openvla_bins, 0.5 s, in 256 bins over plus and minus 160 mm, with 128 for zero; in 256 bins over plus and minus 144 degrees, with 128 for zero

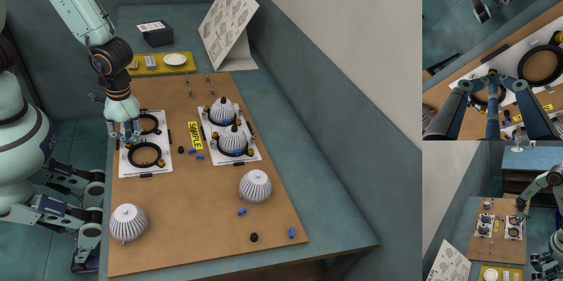R -238 -8 845, -4 72 69, 78 -41 48, 0, tips 0 -6 147, 7 4 147, -6 5 147. Base. Camera 637, 4 -73 -69

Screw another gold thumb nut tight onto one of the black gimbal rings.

127 135 133 128 118 119 0 128 128 128 128 128 128 128 128 128 128 128 128
